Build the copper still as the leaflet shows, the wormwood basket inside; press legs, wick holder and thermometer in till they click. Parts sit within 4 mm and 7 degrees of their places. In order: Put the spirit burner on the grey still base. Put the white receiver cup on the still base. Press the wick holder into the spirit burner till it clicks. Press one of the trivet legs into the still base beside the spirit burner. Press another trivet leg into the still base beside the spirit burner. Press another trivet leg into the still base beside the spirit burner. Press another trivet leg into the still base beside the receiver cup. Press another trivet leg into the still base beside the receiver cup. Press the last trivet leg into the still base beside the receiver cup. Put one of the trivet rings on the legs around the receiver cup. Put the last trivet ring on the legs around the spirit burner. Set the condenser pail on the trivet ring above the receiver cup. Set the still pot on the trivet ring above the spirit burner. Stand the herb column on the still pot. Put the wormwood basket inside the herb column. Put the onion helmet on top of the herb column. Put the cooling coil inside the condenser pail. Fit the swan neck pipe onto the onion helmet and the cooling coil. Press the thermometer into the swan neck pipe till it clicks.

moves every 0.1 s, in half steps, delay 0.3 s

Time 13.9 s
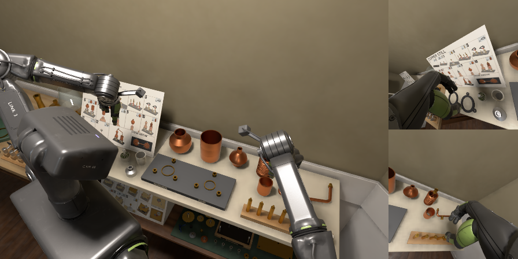C542 R572660377500600500568500573027t515526624i524568625m507567625r490540566l479539560e557629283 L429662441486599494530499405032t515477625i523430626m507430625r490460566l478461560e373589417

R581558463501498499500 L515582472500488500500e561548560
R573564467 L515592475e560562562
R563572468 L511596479e560562553
R555578474 L508594485499500499500e559558543
R543582479 L505590487e548566540
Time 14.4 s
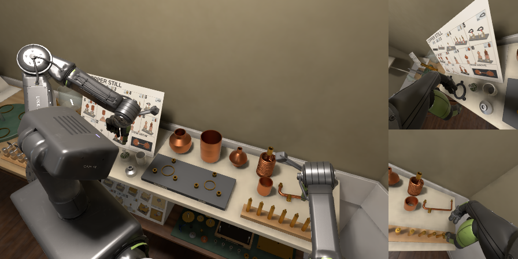C542 R593673367500600500568500574027t515526624i524568625m507568625r490540566l479539560e557636276 L434679434484598492549501413032t515477624i523429626m507430625r490460566l478461560e388595429

R532588484 L502580493e538562533
R519586491 L499556499
R509574495 L496530498
R502554496 L496512498
R499530499
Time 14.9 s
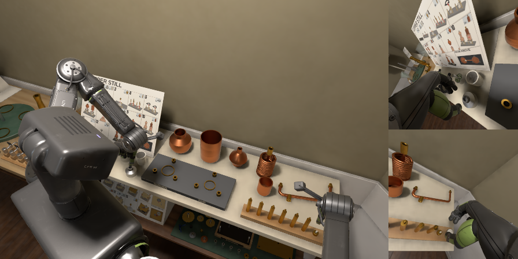C542 R608695360500600500567500574027t515525624i524568625m507568625r490540566l479539560e557643274 L437704430484598492549500413033t515477624i523429626m507430625r490460566l478461560e403612441

hold
hold
hold
hold
R497498500
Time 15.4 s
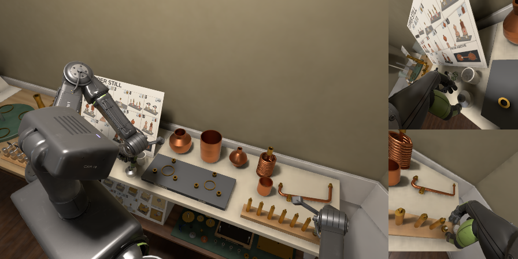C542 R609708359500600500568500574027t515525624i524568625m507568625r490540566l479539560e557647275 L436708430485598492549500413033t515477624i523429626m507430625r490460566l478461560e405615442

hold
hold
hold
R497496500
L497498500
R496492501 L496498501
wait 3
L497510497500498500500
L497522497
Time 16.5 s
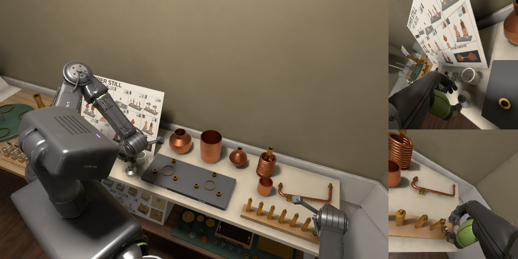C542 R609708360500600500568500574027t515525624i524568625m507568625r490540566l479539560e557647275 L436708431485598492549500413033t515477624i523429626m507430625r490460566l478461560e404615442

L497526500500498500500
L499524501
L497514500
hold
R496496498
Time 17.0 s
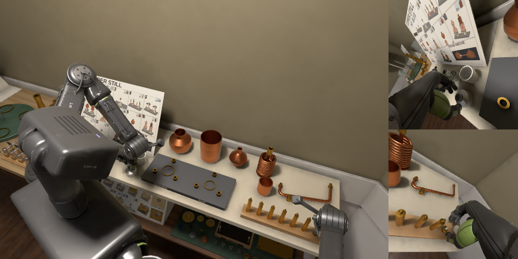C542 R609708360500600500568500574027t515525624i524568625m507568625r490540566l479539560e557647275 L436712430485598491550500413033t515477624i523429626m507430625r490460566l478461560e407617443

Lt500495500i500506500m500505500
hold
L499500501t500495500i500506500m500505500
Lt500496500i500506500m500505500
Lt500496500i500506500m500505500
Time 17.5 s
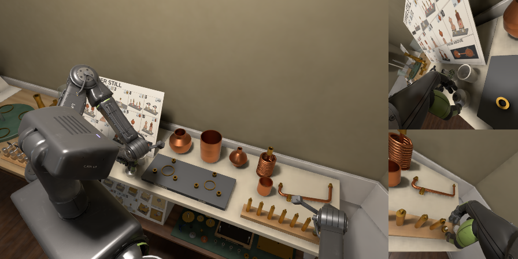C542 R609708360500600500568500574027t515525624i524568625m507568625r490540566l479539560e557647275 L436714430485598491550500413030t515476624i523431626m507431625r490460566l478461560e408618443

Lt500496500i500507500m500505500
Lt500501500i500502499m500506500
Lt500496499i500504499m500502499r500500499
Lt501489497i499505498m500503498r500500497l501500498
Lt501485496i499506498m499504497
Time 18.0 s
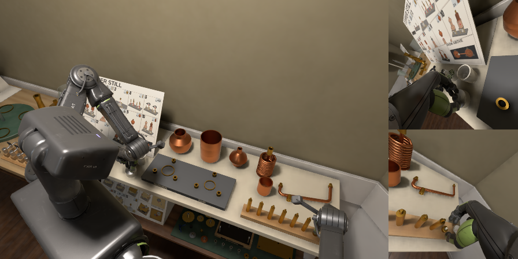C542 R609708360500600500568500574027t515525624i524568625m507568625r490540566l479539560e557647275 L436714430485598492550500413017t515471625i524439626m507439626r490460566l478461560e408618443

Lt501489497i499505498m499503498r500500497l501500497
Lt501489497i499506498m500505498r500500497
Lr500500497l501500497
Lr500500497
hold
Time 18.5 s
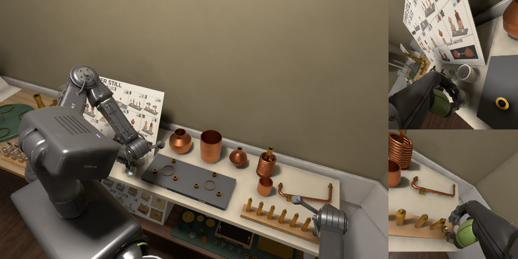C542 R609708360500600500568500574027t515525624i524568625m507568625r490540566l479539560e557647275 L436714430485598491550500413014t515470624i524440626m506440625r490460563l479461558e408618443

L499496499r500499497l500500498
L499486499
L503472500
L518458499499502499500r500499498l500499498
L534448498500506500500
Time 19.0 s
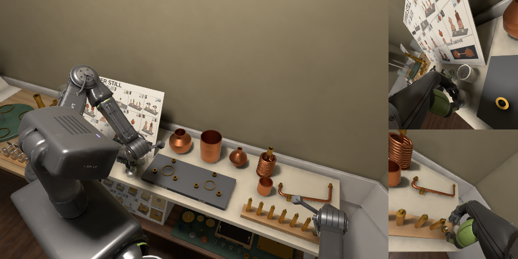C542 R609708360500600500568500574027t515525624i524568625m507568625r490540566l479539560e557647275 L436713430485598492550500413015t515470624i524440626m507440625r490460558l479461553e408618443

L533460497500518500500t502487497i498508498m499506498e509480489
L527478497500530500500t502486496r499499499l500499499e504490496
L523488498500536500500t502485496i498509497m499507497
L521490499500538500500r499498499l500499500
L523494498500538500500m500506497l500499500e497506503
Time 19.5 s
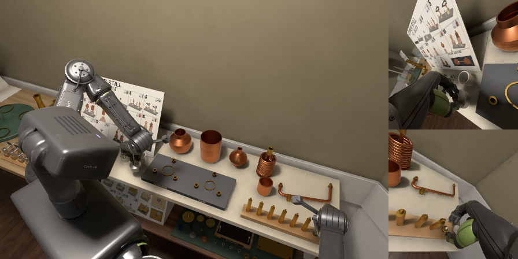C542 R609708359500600500568500574027t515525624i524568625m507568625r490540566l479539560e557647275 L443704430484598493542500409014t515469624i524440626m506440625r490459556l479460551e408612440

L526494498500536500500r500499500e490520512
L523496498499536499500
L523496498500536497500
L523496498501536499500
L524496497500538500500
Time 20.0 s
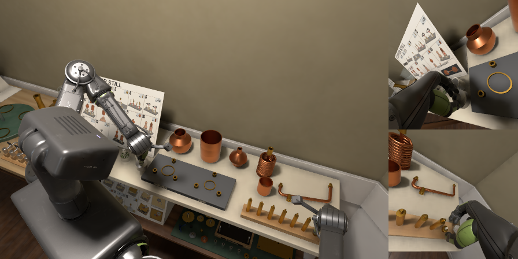C542 R609708360500600500568500574027t515525624i524568625m507568625r490540566l479539560e557647275 L450702430482598498508500400014t516469624i524441626m506441625r490457556l478458551e408613441

L524496497500538500500
L524498500500536497500
L524498500500536497500
L523498498500536500500t500485495m500505498
L523498498500536500500
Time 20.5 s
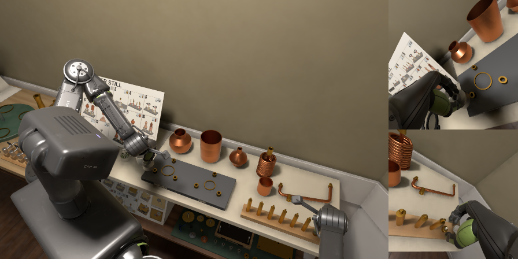C542 R609708360500600500568500574027t515525624i524568625m507568625r490540566l479539560e557647275 L457702430483598505473500404014t516469624i524441626m506441625r490457556l478458551e407612440

L523500498499538499500e480508505
L523500498500538497500e480510505
L523498498501536499500e484508504
L523498498500536500500e486504502
L524500500499534499500
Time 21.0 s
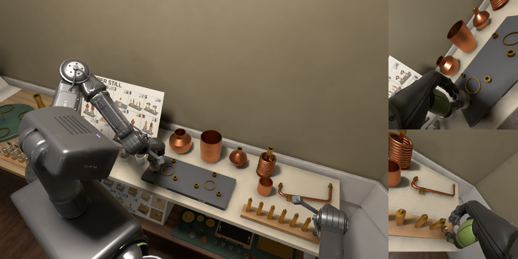C542 R609708360500600500568500574027t515525624i524568625m507568625r490540566l479539560e557647275 L464702429486598510442500419014t515469624i524441626m506440625r490457556l478458551e404612441

L524502500499526499500
L526506498500518500500
L526508498501510499500
L521510499
L513508499499500499500
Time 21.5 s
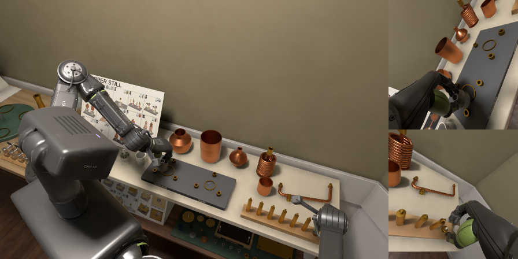C542 R609708360500600500568500574027t515525624i524568625m507568625r490540566l479539560e557647275 L472703429489598514421500439014t515469624i524441626m506440625r490457556l478458551e401613441

L503506497
hold
hold
hold
hold
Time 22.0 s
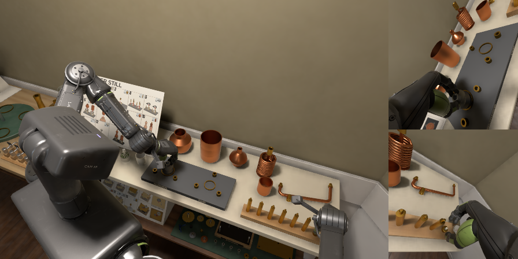C542 R609708360500600500568500574027t515525624i524568625m507568625r490540566l479539560e557647275 L476706429490599514419500441014t515469624i524441626m506440625r490457556l478458551e406615442

hold
L499500501
L497502503
L497504503
L499506501
L499508501
L497508500
L496506501499500496500
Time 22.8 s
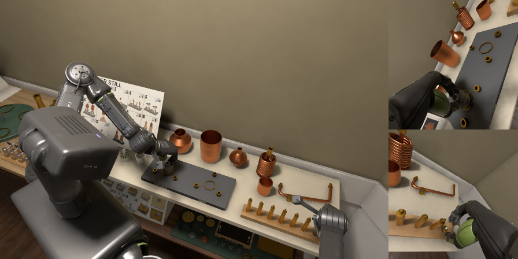C542 R609708360500600500568500574027t515525624i524568625m507568625r490540566l479539560e557647275 L476706430490599514419500441014t515469624i524441626m506440625r490457556l478458551e407615442

L493504501496500493500t502485496i498509497
L493504501496500493500
L494504500
L497504500
hold
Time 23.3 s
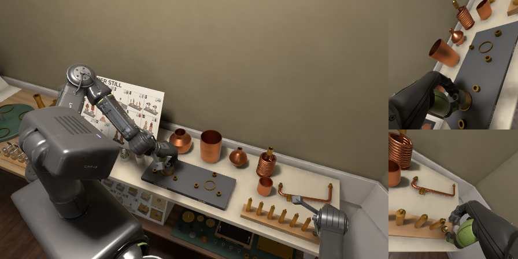C542 R609708360500600500568500574027t515525624i524568625m507568625r490540566l479539560e557647275 L476709430492599513419501441014t515469624i524441626m506440625r490457556l478458551e405618443

L497498500
hold
hold
hold
hold
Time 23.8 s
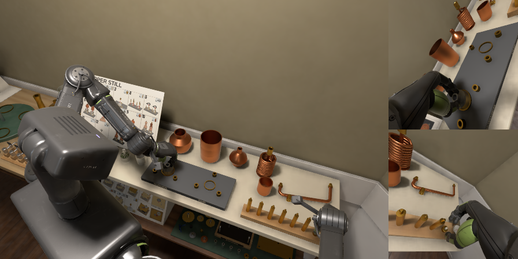C542 R609708360500600500568500574027t515525624i524568625m507568625r490540566l479539560e557647275 L476709430494599512419502441014t515469624i524441626m506440625r490457556l478458551e404619443

hold
Lt502487496i499508497m500505498
Lt501495499i499503499m500502499
Lt500501500i500499500m500499500
Lt500503500i500497500m500497500
Lt500504500i500496500m500495500
Lt500509500i500488500m500490500r500502503l501502502
Lt500505500i500491500m500492500r500503504l500501503
Lr500502507l501502506
Lm500499500l500500504
Lr500501503l500500502
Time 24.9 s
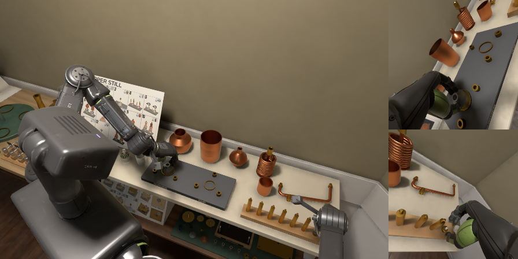C542 R609708360500600500568500574027t515525624i524568625m507568625r490540566l479539560e557647275 L476709430494599512419502441033t515478625i524430626m506430625r490459558l478459553e404619443

Lr500500502l500500502
L497490500r500500502
L496480501t500503500i500497499m500497500r500500502
L478474509499496499500t500512500i500489499m500488500l501500501
L457474521499492499500i500489500r500500501
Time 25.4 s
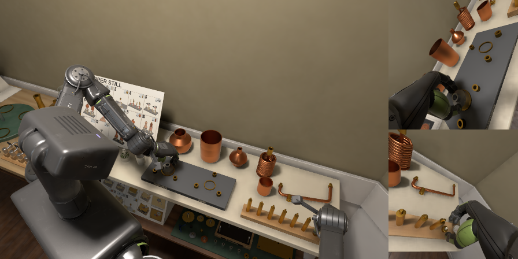C542 R609708360500600500568500574027t515525624i524568625m507568625r490540566l479539560e557647275 L476709430494599512419502441034t515478624i524429626m506429625r490460565l478460558e404618443

L435480533496484496500
L422488542492476494500l500501501
L416494545488470492500
L416498545489468494500
L425504540492474494500
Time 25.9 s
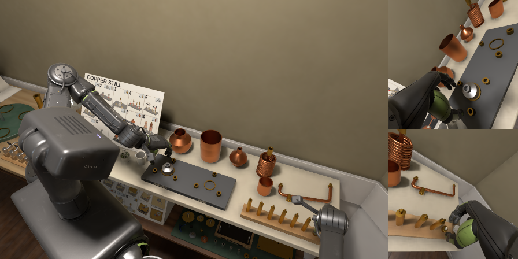C542 R609708360500600500568500574027t515525624i524568625m507568625r490540566l479539560e557647275 L466704435496599509425503434057t515489624i524417626m506417625r490460566l479460559e391617442

L437508532494484497500
L457512521499492499500
L477514510
hold
L497502500
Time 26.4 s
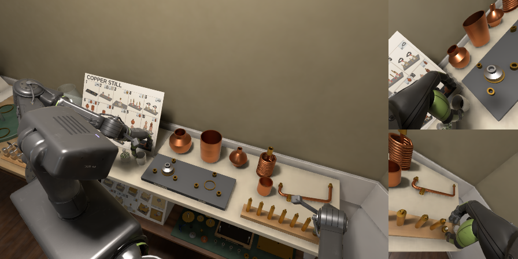C542 R609708360500600500568500574027t515525624i524568625m507568625r490540566l479539560e557647275 L447705445500600500441500419057t515490624i524417626m506417625r490460566l478461560e362628436

hold
hold
hold
L499498499
hold
L499508496499500501500
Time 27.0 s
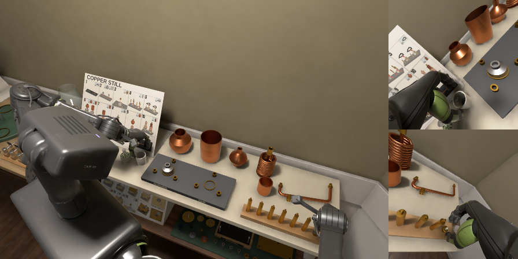C542 R609708360500600500568500574027t515525624i524568625m507568625r490540566l479539560e557647275 L445707446500600500442500419057t515490624i524417626m506417625r490460566l478461560e359631435

L497518494
L497524497
L497524497
L499516499
hold
hold
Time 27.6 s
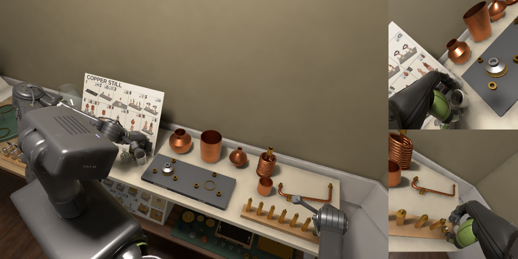C542 R609708360500600500568500574027t515525624i524568625m507568625r490540566l479539560e557647275 L445711445499600500442499419057t515490624i524417626m506417625r490460566l478461560e361632436

Lt500496500i500503500m500504500
Lt500494500i500505500m500505500
L499500499m500505500
Lt500496500i500505500m500505500
Lt500496500i500506500m500505500
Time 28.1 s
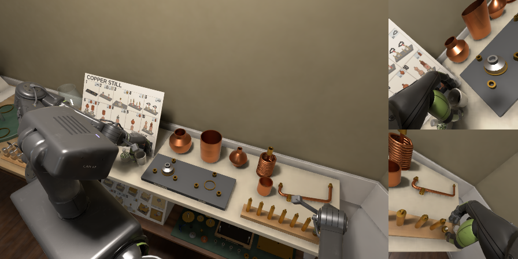C542 R609708360500600500568500574027t515525624i524568625m507568625r490540566l479539560e557647275 L445713445499600500442500419054t515488624i524419626m506419625r490460566l478461560e361632437

Lt500496500i500506500m500505500
Lt500496500i500506500m500505500
Lt500499500i500501500m500501500
Lt501494499i499502499m500502499r500500499l500500499
Lt501489498i499504499m500503499r500500497l501500497
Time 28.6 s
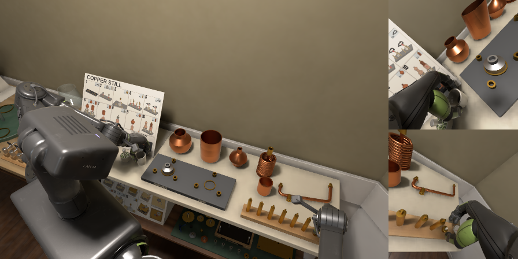C542 R609708360500600500568500574027t515525624i524568625m507568625r490540566l479539560e557647275 L445713445499600500442500419041t515482625i524427626m506426626r490460566l478461560e362632437

Lt501488498i499506499m500505498
Lr500500497l501499497
Lt500489498i499507499m500507498r500500497l501499497
Lr500500497
Lm500506499r500500497l500500498
hold
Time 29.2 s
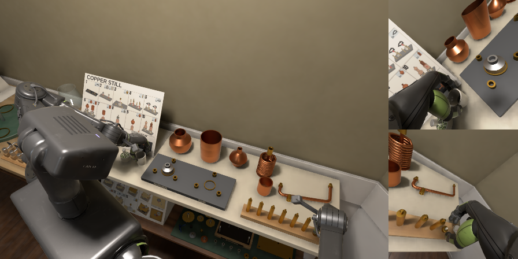C542 R609708360500600500568500574027t515525624i524568625m507568625r490540566l479539560e557647275 L445713445499600500442500419038t515481624i524428626m506427625r490460563l479461557e362632437

Lt501488498r500499497l500500498
hold
hold
Lr500499499l500499499
hold
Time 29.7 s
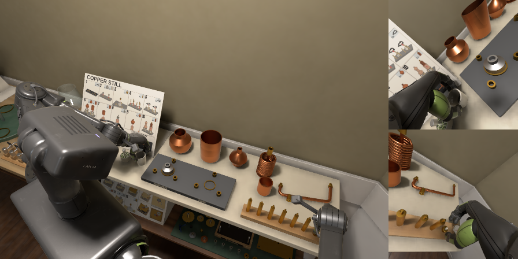C542 R609708360500600500568500574027t515525624i524568625m507568625r490540566l479539560e557647275 L445713445499600500442500419038t515481624i524428626m506427625r490460559l479460553e362632437

hold
L497486497r499499499l500499499
L497472497500502500500
L499456499500508500500
L499446499500516500500e464512479
L497438500500526500500
L497434500500532500500
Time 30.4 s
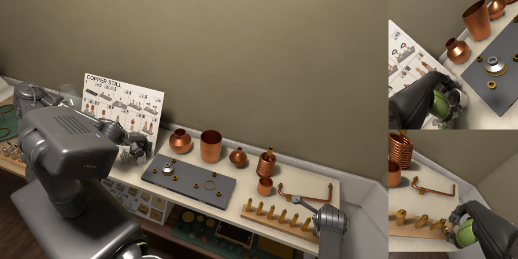C542 R609708360500600500568500574027t515525624i524568625m507568625r490540566l479539560e557647275 L445710445499600500441500419038t515481624i524428626m506427625r490458556l478458551e360631436

L497432500500534500500
L499434499500536500500
L499434499500536500500
L499436499499536501500
L499442499499532501500
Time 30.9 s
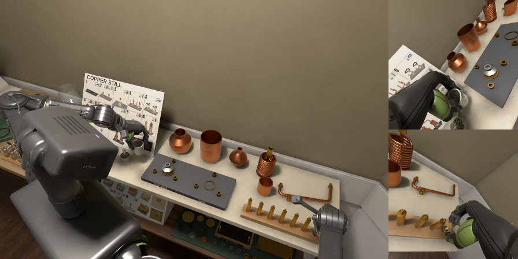C542 R609708360500600500568500574027t515525624i524568625m507568625r490540566l479539560e557647275 L445694445500600500424500435038t515481624i524428626m506427625r490458556l478458551e350637430

L499448499500528500500
L499462499500520500500
L499476499500512500500
L497488500500506500500
hold
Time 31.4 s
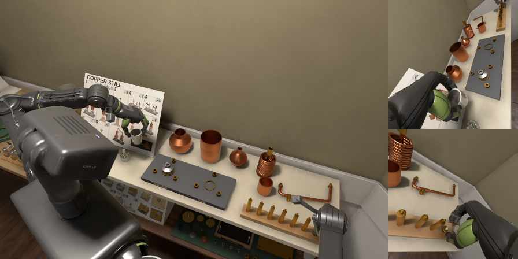C542 R609708360500600500568500574027t515525624i524568625m507568625r490540566l479539560e557647275 L445678445499600500408499462038t515481624i524428626m506427625r490458556l478458551e348638428

L499498499
hold
hold
L497502497502500496500
L497508494502502490500
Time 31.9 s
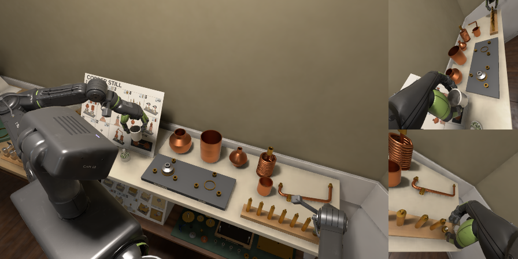C542 R609708360500600500568500574027t515525624i524568625m507568625r490540566l479539560e557647275 L445675445499600500406499467038t515481624i524428626m506427625r490458556l478458551e348637428

L496516490501506483500
L496522487502510476500
L499528482503512470500e479616465
L504530480501512466500e485616454
L507530478501512466500e488608446
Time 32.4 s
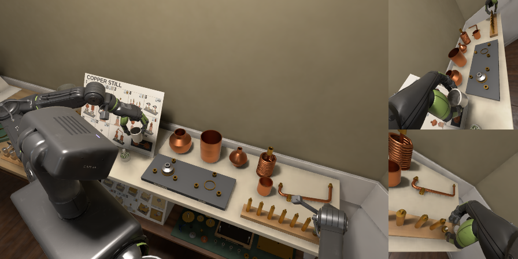C542 R609708360500600500568500574027t515525624i524568625m507568625r490540566l479539560e557647275 L445677444506600500405506469038t515481624i524428626m506427625r490458556l478458551e345645426

L514526474503510468500e495590447
L537524460499506479500
L556522451496504493500
L551512455494502500500
L538502470496502501500e513440543
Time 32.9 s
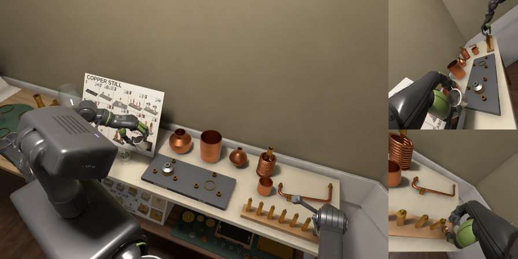C542 R609708360500600500568500574027t515525624i524568625m507568625r490540566l479539560e557647275 L448685439535594500408535480038t515481624i524428626m506427625r490458556l478458551e342675414

L529496478496500501500e513434540
L525494480496500501500e521454535
L525494480e529506525
L532496479497500500500e546566520
L549496468494500503500e581606526
